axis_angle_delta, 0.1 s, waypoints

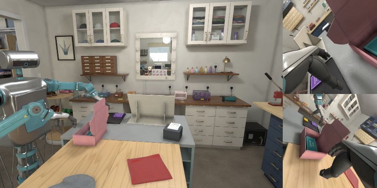R 452 -145 168, 16 19 -97, 63 74 24, 60, tips 15 9 124, 21 84 125, 4 85 126. L 498 302 137, 0 1 -100, -100 1 0, 96, tips 15 9 124, 21 -102 125, 4 -103 125. Base. Camera 1005 -979 585, -12 97 -22, 99 12 -1

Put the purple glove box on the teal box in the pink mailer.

right position: 0.1 0.0 0.0; rotation: -0.78 0.58 -0.22 0.1; gripper: 6.0; thumb: 0.0 0.0 0.0; index: 0.1 0.1 0.0; middle: 0.0 0.0 0.0
left position: 6.8 12.4 -0.8; rotation: 0.98 -0.12 0.14 2.7; thumb: 0.0 0.0 0.0; index: 0.0 -0.1 0.0; middle: 0.0 0.0 0.0
base: 0.0 0.0 0.0
